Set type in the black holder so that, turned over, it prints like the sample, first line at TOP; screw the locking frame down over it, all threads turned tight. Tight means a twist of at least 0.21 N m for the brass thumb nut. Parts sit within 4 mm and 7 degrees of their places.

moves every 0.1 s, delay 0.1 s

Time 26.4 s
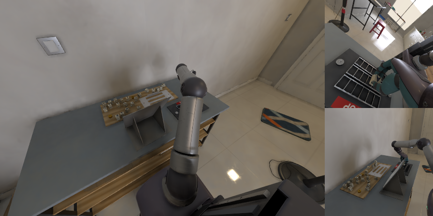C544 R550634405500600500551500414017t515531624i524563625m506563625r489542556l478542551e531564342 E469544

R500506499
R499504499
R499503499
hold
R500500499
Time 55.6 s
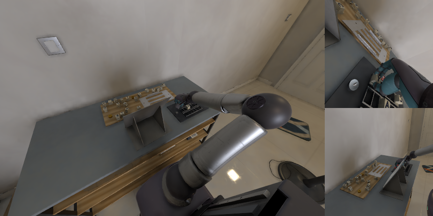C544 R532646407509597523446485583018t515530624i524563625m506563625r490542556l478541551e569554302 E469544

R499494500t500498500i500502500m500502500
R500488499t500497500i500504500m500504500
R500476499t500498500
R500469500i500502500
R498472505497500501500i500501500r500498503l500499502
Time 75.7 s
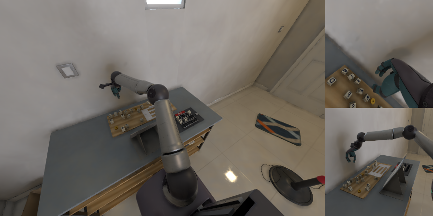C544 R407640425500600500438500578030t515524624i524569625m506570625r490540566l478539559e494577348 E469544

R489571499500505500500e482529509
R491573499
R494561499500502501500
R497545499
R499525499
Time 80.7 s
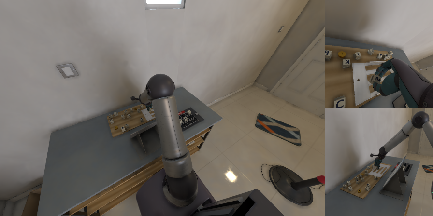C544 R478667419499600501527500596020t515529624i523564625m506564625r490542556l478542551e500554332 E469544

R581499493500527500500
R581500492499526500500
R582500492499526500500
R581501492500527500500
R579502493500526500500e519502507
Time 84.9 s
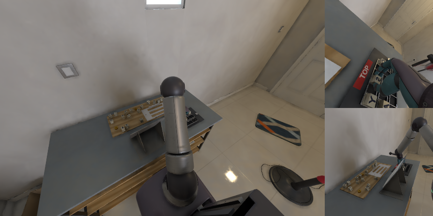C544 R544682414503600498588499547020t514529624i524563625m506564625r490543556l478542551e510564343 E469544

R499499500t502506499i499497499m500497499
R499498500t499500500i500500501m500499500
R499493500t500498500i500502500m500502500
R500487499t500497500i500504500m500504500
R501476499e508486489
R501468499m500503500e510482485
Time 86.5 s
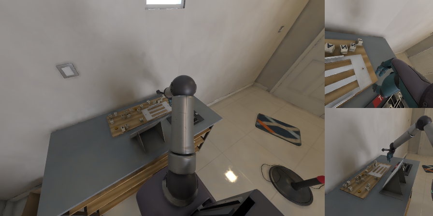C544 R516668441503600499526500596029t514525624i524569625m506569625r490540564l478540558e524564343 E469544

R444500554501452502500r500500502e548565533
R446501552501455502500l500499501
R454502546501461502500
R463504537500467502500
R476505524500477502500
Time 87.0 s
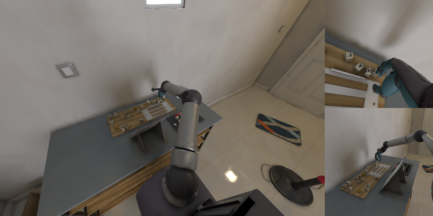C544 R494669461501600500465500594030t514524624i524569625m506569625r490540566l478539560e535593356 E469544

R486504513500486502500
R494502505
hold
hold
hold
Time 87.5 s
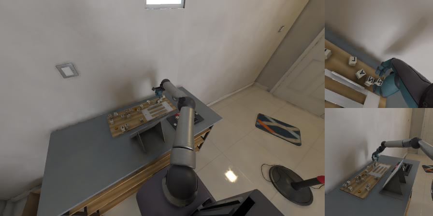C544 R490671465500600500454500589030t514524624i524569625m506569625r490540566l478539560e533602359 E469544

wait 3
R498508500501498500500
R496518501501497499500
R495526501
R496528501500498499500
R498522500500499500500
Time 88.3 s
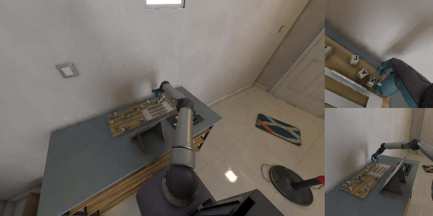C544 R489678466500600500452500588030t514524624i524569625m506569625r490540566l478539560e531607360 E469544

R499515500
R499507499
hold
hold
hold
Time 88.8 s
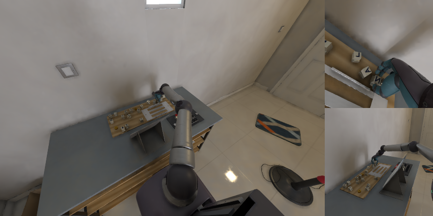C544 R489682466500600500451500587030t514524624i524569625m506569625r490540566l478539560e530610361 E469544

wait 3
R500498499
hold
hold
Rt501504500i500495500m500495500
hold
R500500499i500495500m500495500
Rt500503500i500495500m500495500
Ri500495500m500495500
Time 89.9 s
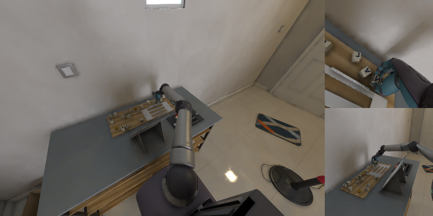C544 R489682466500600500451500587021t515528624i524563625m506563625r490540566l478539560e530610361 E469544

R500498498t500499500i500499500m500499500
R500491498t500504499i499499499m500499499l500500499
R500482498t501510498i499497499m500497498r500500497l501500498
R500472499t501513497i499495499m500495498l501501497
R501466498i499495498r500500497
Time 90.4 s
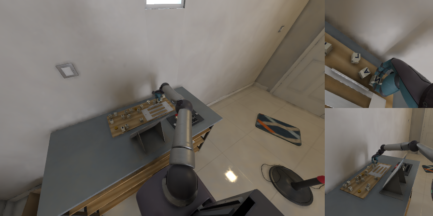C544 R489678466500600500451500587018t515529624i524562626m506562625r490540564l479539558e530607360 E469544

R504467494t501512497i499493498m499493498r500500497l501500497
R508472488i499493498r500500497l500500498e518479493
R518481478r500500497l500500498e532473487
R527488468500499500500r500500497l500500498e543469481
R538495455e552463473
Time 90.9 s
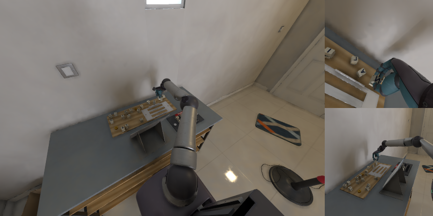C544 R494668460500600501451500587018t515529624i524562625m506561625r490540560l479539554e540596356 E469544

R544498446r500501497l500501498e556462465
R549499441
R550499439
R550500439r499501499l500501499
R550500439
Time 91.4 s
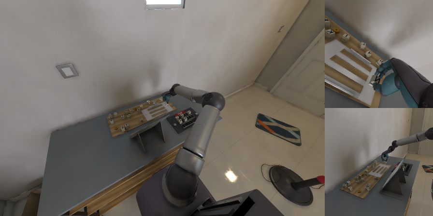C544 R513667437501600501450499587018t515529624i524561625m506561625r490541557l478541552e562581340 E469544

R550500439499499501500e545483449
R550501439r500502499l500501499e544488447
R549502440e541493446
R547503443e537495446
R541504450e531499452
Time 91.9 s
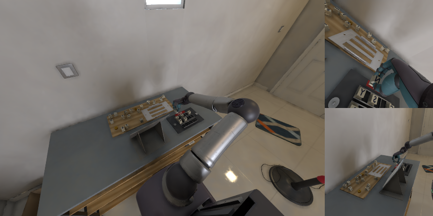C544 R534668412500600501450499587018t515529624i524561625m506561625r490543556l478542551e579574318 E469544

R534504459e525502459
R523503472
R514503483
R506504492
R502507496
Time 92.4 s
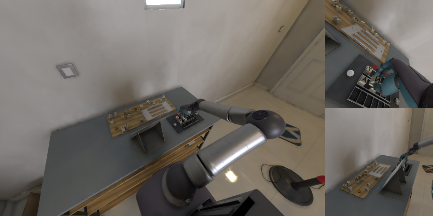C544 R544670401500600500450499586018t515529624i524561625m506561625r490543556l478542551e586575306 E469544

R500507498
R499506499
R499504500
hold
R500501499
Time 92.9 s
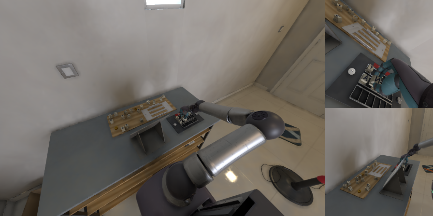C544 R544673401500600500450500586018t515529624i524561625m506561625r490543556l478542551e586576307 E469544

R500500499
Rt500513496
hold
hold
hold
hold
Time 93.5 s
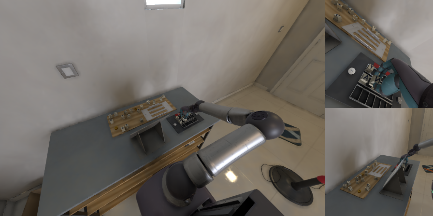C544 R544673401500600500450500586017t515529624i524561625m506562626r490543556l478542551e586576307 E469544

R499500500
hold
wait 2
R499503499502499500500
R498508499503499500500
R499512498503499500500
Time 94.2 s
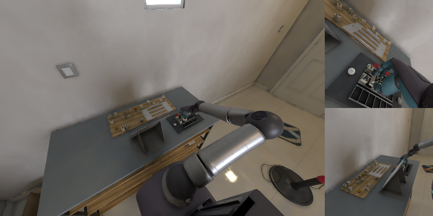C544 R544674401500600501449499586017t514529624i524561625m506562626r490543556l478542551e587577307 E469544

R499513499
R499512499
R499511499
R499509499
R499508499
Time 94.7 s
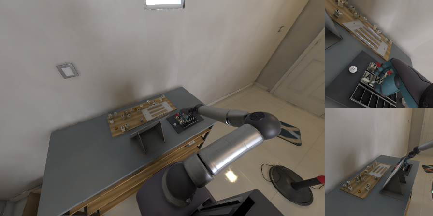C544 R543679401499600503449497586017t514529624i524561625m506562626r490543556l478542551e587579309 E469544

R500508499
R500507499
hold
R499502499
hold
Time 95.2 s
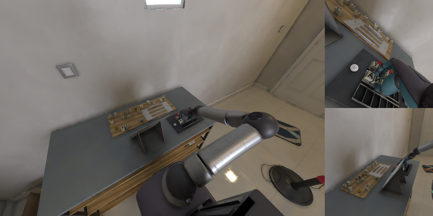C544 R543682401500600503449497586017t514529624i524561625m506562626r490543556l478542551e587581310 E469544

hold
R499500499t501509498i499496499m500495498
R499498499t500503499i500498499m500498499
R499494499t500499500i500501500m500501500
R500488499t500497500i500503500m500503500
R500476499t500497500i500504500m500503500
R499468500t500498500
R493467502t500501500i500503500m500503500r500499502l500499501
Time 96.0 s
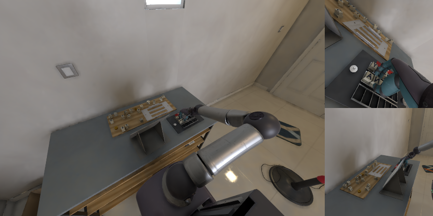C544 R544677401500600503449497586024t514526624i524565625m506565626r490543556l478542551e587577307 E469544

R485472504t501501500r500498506l501498505
R470482510500501500500r500498504l500498504
R455490515500502500500r500497504l501498506
R437496522500503500500r500498504
R425498526500504500500l501499504
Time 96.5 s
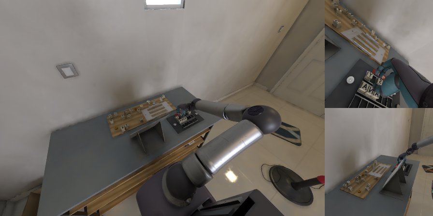C544 R533668405499600503450497587026t515526624i524567625m506567626r490540561l478539556e576568315 E469544

R418499527500504500500
R416498527500505500500r500500502e419478546
R417498525500505500500e416483540
R417498524500505500500r500501501
R418498521500504500500r500501501
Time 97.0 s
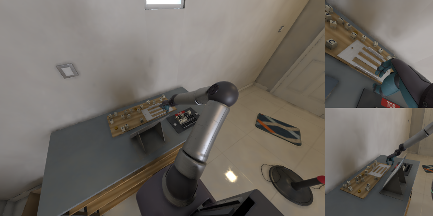C544 R500668416499600502456498590026t515526624i524567625m506567626r490539565l479539559e544560334 E469544

R418498520500504500500
R418498517500504499500
R418498516500504499500
R419499514500504499500
R420500513500504500500
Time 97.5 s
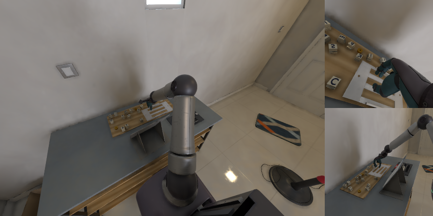C544 R465668424500600500461500592026t515526624i524567625m506567626r490540566l479539559e512562341 E469544

R422502511500504500500
R425503509500504500500
R434504507501504500500e453528505
R446504506501503500500e463526505
R464504504
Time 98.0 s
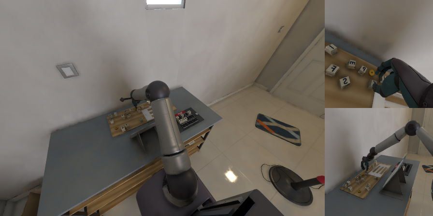C544 R435669429500600500467500594026t515526624i524567625m506567626r490540566l479539559e491572344 E469544

R479503502
R491502501
hold
hold
hold
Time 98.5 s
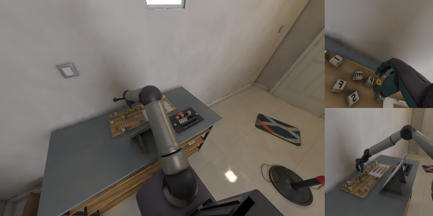C544 R427671430500600500467500595026t515526624i524567625m506567626r490540566l479539559e487575344 E469544

R501499499
R501499499500501500500
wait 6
R502499499
hold
hold
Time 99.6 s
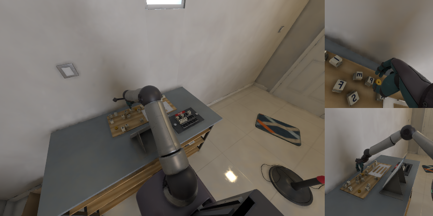C544 R427671430500600500468500595026t515526624i524567625m506567626r490540566l479539559e486575344 E469544

hold
R500508501500498500500t500498501i500502500m500502500
R499518502500497500500
R498527503499496500500t500498500
R498528502
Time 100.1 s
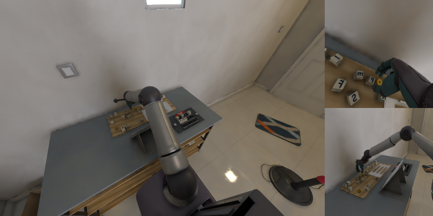C544 R426676430500600500466500594030t515524625i524569625m506569626r490540566l479539559e486578346 E469544

R499522501500498501500
R500515500
hold
hold
hold
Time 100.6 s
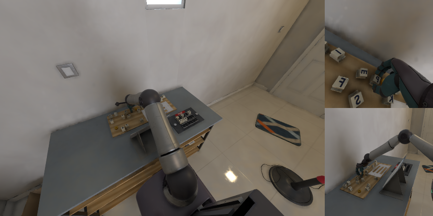C544 R426682431500600500464500593030t515524624i524569625m506569626r490540566l479539559e485582348 E469544

hold
R501500499t500505500i500495500m500494499
R501501499
Ri500495500
Rt500504500i500495500m500496500
Rt500501500i500495500m500501500
R500498499i500499500m501500500
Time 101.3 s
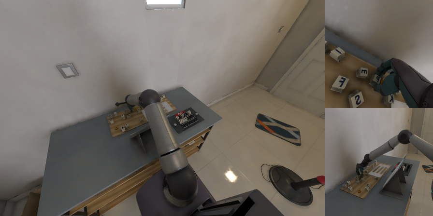C544 R426682431500600500464500593020t515528624i524563626m506563625r490540566l479539559e485582348 E469544

R500491499t501506499i499498499m500498499r500500499l500501499
R501482499t501511497i499496498m500495498r500500497l500500498
R501472500t501513496i499494498m500495498l501500497
R502466500r500500497l501501497
R506467498t501512497i499493498m500494498r500500497l501501497
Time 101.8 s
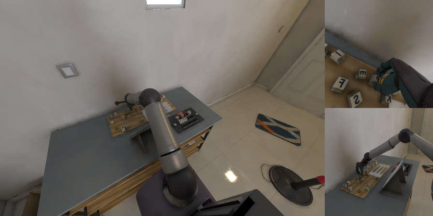C544 R426677431500600500464500593018t515530624i524563625m506563625r490540563l479539557e487578346 E469544

R514472497r500500497
R529481494500499500500r500500497l500500498
R543489492500498500500
R558495489500497500500r500501497l500500498
R570498487499497500500
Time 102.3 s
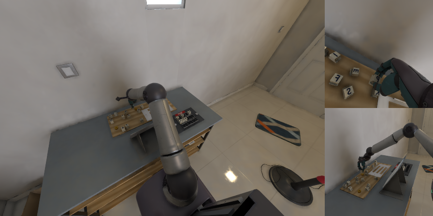C544 R436668429500600500463500593018t515530624i524562625m507563625r490540559l479540554e496569344 E469544

R577499486499497500500
R579499485500497500500r499501498l500501499e561482493
R579499485500497500500e565486492
R579499485500496500500e568491490
R579499485r500502499l500501499e570495488
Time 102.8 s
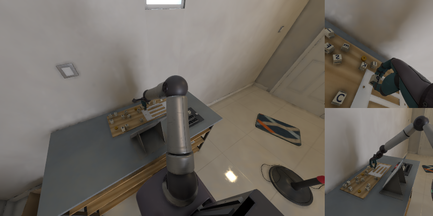C544 R467667423500600500459500591018t515530624i524562625m507563625r490542556l478541552e521560340 E469544

R578500485500496500500e572500485
R578500485
R578500485500496500500
R579500485
R579501484499496500500
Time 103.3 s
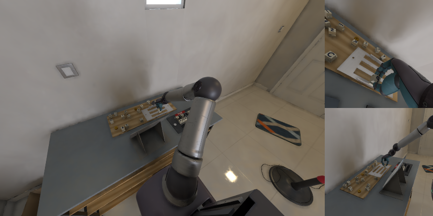C544 R500667417500600501454500589018t515530624i524562625m507563625r490543556l478542551e551562332 E469544

R578502485
R574503485500497501500
R565504487500497501500
R554504489
R536503492500498500500
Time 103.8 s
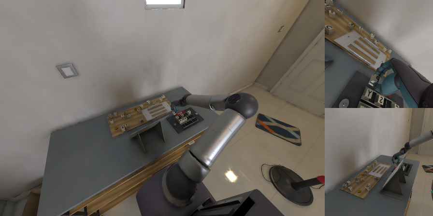C544 R530669412500600500450500587018t515530624i524562625m507563625r490543556l478542551e576572319 E469544

R522503495
R509504498
R504507499
R501507499
R499506499
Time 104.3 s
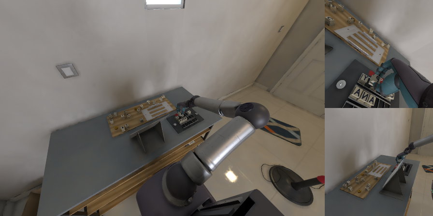C544 R538671411500600500449500586018t515530624i524562625m507563625r490543556l478542551e580575316 E469544

R499504499
R499503499
hold
hold
hold
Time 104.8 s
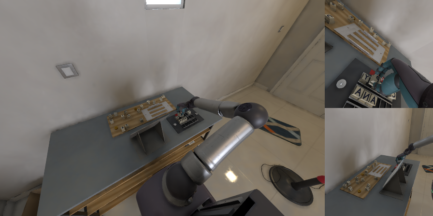C544 R538673411500600500449500586018t515530624i524562625m507563625r490543556l478542551e580576317 E469544

hold
hold
R499499499
R498499499
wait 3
R500503498501500500500
R500508498
R501512498502500500500
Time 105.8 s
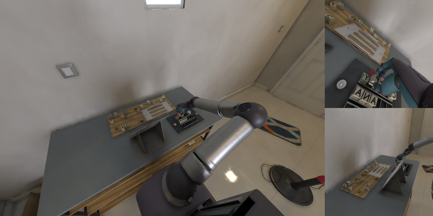C544 R538673410500600500449499586018t515530624i524562625m507563625r490543556l478542551e580576317 E469544

R501513499e504510503
R500512499
R500510500
R499509500
R500508499
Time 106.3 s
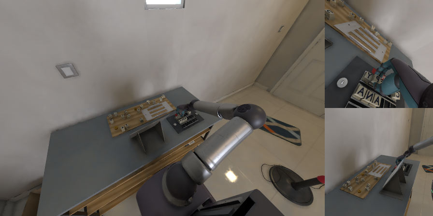C544 R538679411500600502449498586018t515530624i524562625m507563625r490543556l478542551e581579319 E469544

R499508499
R500507499
hold
hold
hold
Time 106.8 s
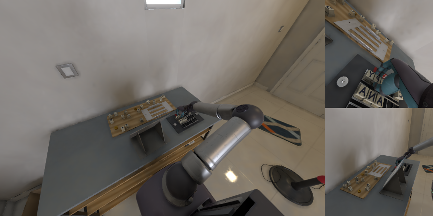C544 R538682411500600502449498586018t515530624i523562625m507563625r490543556l478542551e581581320 E469544

Rt501509498i500495499m499496499
R499498499t500503500i500498500m500499500
R499494499t500499500i500501500m500501500
R499487499t500497500i499503500m500503500
R500476499
R499467499
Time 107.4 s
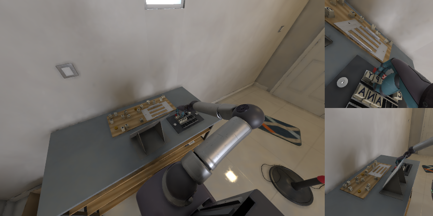C544 R538678411500600502449498586023t515527624i523565626m506565625r490543556l478542551e581579318 E469544

R494467499500501500500i500502500m500501500r500499502l500499501
R486472499500503500500m500501500r500498506l501498505
R471482499500506500500r500498504l500499504
R457490499500508500500m500501500r500497504l500499503
R444496499499511500500r500498504l501498503
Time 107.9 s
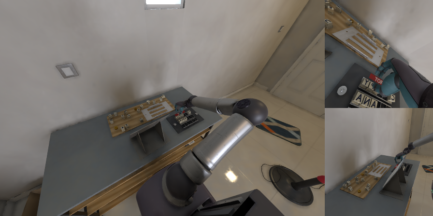C544 R530668411500600502454498589025t515527624i523567626m506567625r490541561l478540555e572567319 E469544

R437499499499513500500
R436499499500513499500l501499503
R438498499500513499500r500500502
R442497499501512500500
R443497500501512500500r500501501l500501501
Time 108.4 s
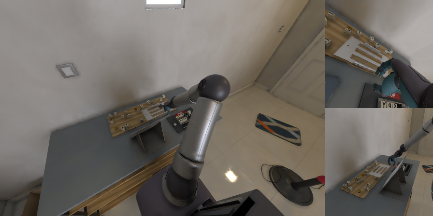C544 R505668411500600501471500596026t515527624i523567626m506567625r490539565l479538559e535552328 E469544

R444497500500512500500r500501501
R442497500500512500500
R439498500500513500500e411502490
R434498499500513499500e412508485
R429498500500514499500e414514481
